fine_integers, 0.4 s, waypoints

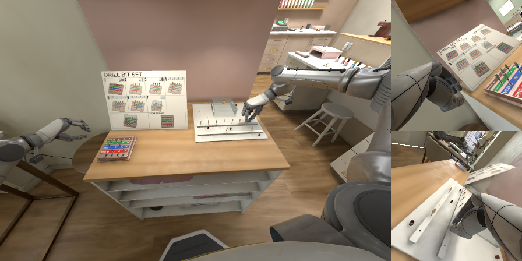R 601 -435 46, 1 7 -100, 18 98 7, 0, tips 17 41 134, 18 57 136, 7 47 77, -11 43 68. L 669 381 76, 47 -33 -82, -67 47 -57, 15, tips 16 -35 134, 24 -66 136, 6 -66 135, -11 -67 131. Base. Head -14 45. Camera 134 -20 517, 68 -17 -71, -24 -97 0
60098,-43525,4611,2801,31249,1068,0,1700,4118,13413,1765,5742,13578,699,4694,7679,-1084,4346,6816,66939,38075,7627,-12670,24502,-7716,1459,1603,-3518,13408,2437,-6578,13559,637,-6614,13542,-1113,-6692,13131,0,0,0,-2440,7850

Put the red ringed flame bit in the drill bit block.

60035,-43403,6628,2799,31249,1070,0,1692,4514,13289,1784,5393,13443,650,4689,7531,-1085,4447,6612,66931,38061,7637,-12671,24503,-7716,1434,1553,-3464,13494,2436,-6596,13565,634,-6607,13594,-1116,-6770,13136,-2,3,4,-2418,7844
